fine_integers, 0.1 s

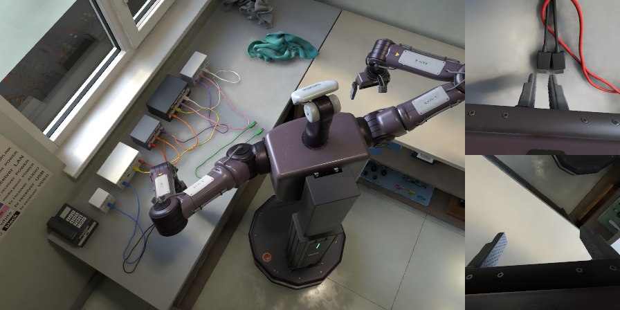R 329 -336 234, 0 0 -100, 0 100 0, 110. L 148 504 37, 0 0 -100, 91 41 0, 17. Base. Camera -437 278 1561, 43 -2 -90, -22 -97 -8
32895,-33555,23357,1,-31391,0,11000,14820,50369,3711,-17082,-26326,19,1693,0,0,0

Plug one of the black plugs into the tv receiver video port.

32877,-33556,23331,0,-31382,-9,11000,14794,50220,2246,-17081,-26309,-24,1693,7,7,0
